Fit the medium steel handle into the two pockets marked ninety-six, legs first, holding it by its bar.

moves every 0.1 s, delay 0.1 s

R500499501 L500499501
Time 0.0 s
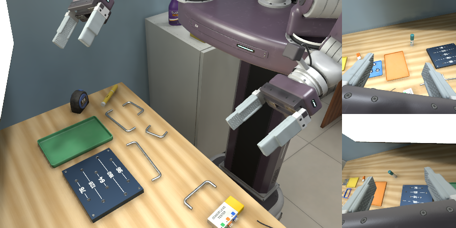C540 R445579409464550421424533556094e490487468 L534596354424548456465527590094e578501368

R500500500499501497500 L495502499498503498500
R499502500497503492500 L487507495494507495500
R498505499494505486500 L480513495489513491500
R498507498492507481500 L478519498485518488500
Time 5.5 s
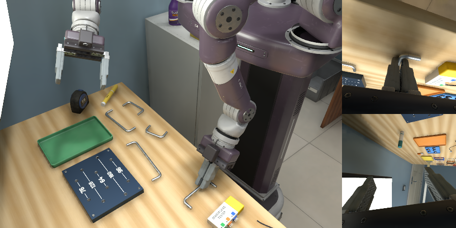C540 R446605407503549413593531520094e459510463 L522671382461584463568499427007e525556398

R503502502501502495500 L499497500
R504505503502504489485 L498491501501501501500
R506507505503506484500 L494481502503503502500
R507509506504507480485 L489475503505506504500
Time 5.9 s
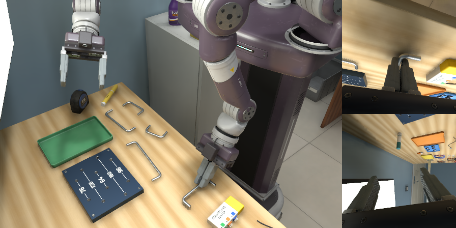C540 R447607408505550413597520517079e458510463 L521668382460585465568501426007e525554398

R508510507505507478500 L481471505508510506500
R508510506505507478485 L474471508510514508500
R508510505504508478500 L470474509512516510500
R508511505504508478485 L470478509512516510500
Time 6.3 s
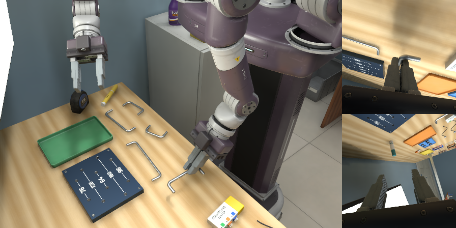C540 R450611411512553416599488506049e456513464 L512657385449584482555516418007e528542391

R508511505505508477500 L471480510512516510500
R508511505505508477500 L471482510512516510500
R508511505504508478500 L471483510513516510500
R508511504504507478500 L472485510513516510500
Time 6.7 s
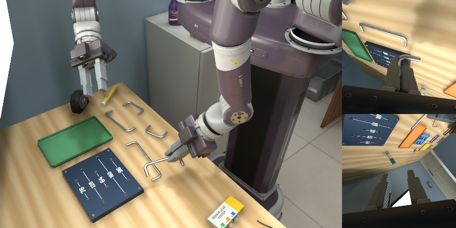C540 R453617413520553417589455493034e453517464 L499649389436577509532537413007e531537382

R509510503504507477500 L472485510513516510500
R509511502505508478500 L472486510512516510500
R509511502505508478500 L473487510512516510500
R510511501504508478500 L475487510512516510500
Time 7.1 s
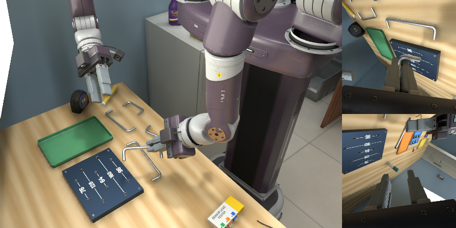C540 R456622414527550418568430480034e449523464 L487643394432563537506555417007e530538375

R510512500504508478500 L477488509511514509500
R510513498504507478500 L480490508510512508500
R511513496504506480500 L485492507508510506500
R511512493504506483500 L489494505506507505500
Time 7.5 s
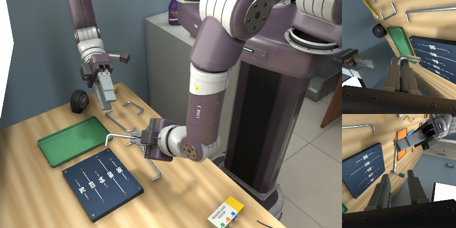C540 R460627413534545417539413469034e447531463 L477639397435548559483566427007e526544371

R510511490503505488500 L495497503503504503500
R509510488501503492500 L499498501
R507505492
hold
